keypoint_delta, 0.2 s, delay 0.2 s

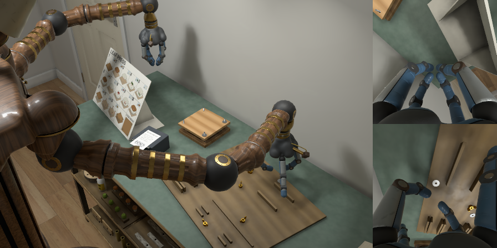R 299 1139 1188, 0 100 0, -100 0 2, 31, tips 0 -25 162, 144 0 160, 0 25 163, -145 0 159. L -200 955 1784, 0 100 0, -71 0 -71, 16, tips 0 18 179, 18 0 179, 0 -18 178, -18 0 179. Base. Camera 1193, -3 60 80, 100 5 0

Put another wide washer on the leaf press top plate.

R509512484505499498496499497t500499500i503500498m500500500r498500498 L500500500497500496503500503t500500500i500500500m500500500r500500500 B500500500
